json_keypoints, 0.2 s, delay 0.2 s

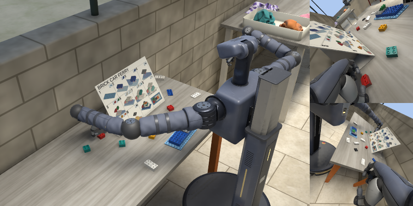R 358 -420 164, 0 0 -100, 18 98 0, 21, tips 17 22 106, 17 72 108, 7 44 74, -10 40 66, -21 39 60. L 535 484 25, 0 -2 -100, -6 100 -2, 22, tips 16 -21 106, 17 -73 107, 6 -43 74, -10 -40 66, -21 -39 60. Base. Camera -654 1222 1177, 59 -57 -57, -69 -72 0
{"right": {"points": [358.2, -420.3, 284.0, 354.9, -440.2, 164.0, 362.1, -400.3, 164.0], "thumb": [16.8, 22.4, 106.3], "index": [17.2, 72.0, 107.9], "middle": [6.6, 43.8, 73.8], "ring": [-9.7, 39.9, 66.0], "little": [-21.0, 38.8, 59.7]}, "left": {"points": [534.5, 485.8, 144.5, 533.3, 504.9, 24.2, 536.0, 462.5, 24.9], "thumb": [16.2, -20.8, 106.1], "index": [16.6, -73.1, 107.3], "middle": [6.0, -43.3, 74.5], "ring": [-10.3, -40.1, 66.1], "little": [-21.5, -39.0, 60.0]}, "base": [0.0, 0.0, 0.000]}

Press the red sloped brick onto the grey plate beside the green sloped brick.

{"right": {"points": [358.4, -420.2, 284.0, 355.0, -440.2, 164.0, 362.2, -400.3, 164.0], "thumb": [16.8, 22.5, 106.3], "index": [17.2, 72.1, 107.9], "middle": [6.6, 43.9, 73.9], "ring": [-9.7, 39.8, 65.8], "little": [-20.7, 38.7, 59.8]}, "left": {"points": [535.0, 486.0, 130.6, 533.7, 505.2, 10.2, 536.5, 462.6, 11.0], "thumb": [16.2, -20.4, 106.1], "index": [16.0, -72.4, 107.3], "middle": [6.0, -43.3, 74.6], "ring": [-9.6, -40.2, 66.4], "little": [-21.2, -39.0, 60.1]}, "base": [0.0, 0.0, -0.001]}
